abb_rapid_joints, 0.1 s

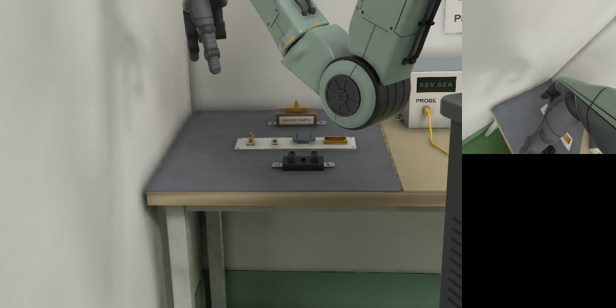R joints -25 14 124 -15 -103 17, 558 188 1075, 0 0 -100, 100 0 0, 81, tips 20 -13 147, 20 121 150, 8 53 95, -13 48 82. Torso joints 748. Camera -588 501 1300, 90 -28 -33, -31 -95 -5
MoveAbsJ [-25.4,14.0,123.7,-15.4,-103.1,17.2], vmax, fine, tool0;
g_MoveTo 80.6;
Set_thumb [19.5,-13.0,147.5];
Set_index [19.9,120.7,149.8];
Set_middle [7.7,52.7,95.1];
Set_ring [-13.1,48.4,82.2];
Set_torso [748.5];

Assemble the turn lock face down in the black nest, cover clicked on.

MoveAbsJ [-25.4,14.0,123.7,-15.3,-103.0,17.2], vmax, fine, tool0;
g_MoveTo 81.0;
Set_thumb [19.3,-12.8,147.6];
Set_index [19.9,121.7,149.8];
Set_middle [7.7,52.7,90.1];
Set_ring [-13.1,48.3,80.4];
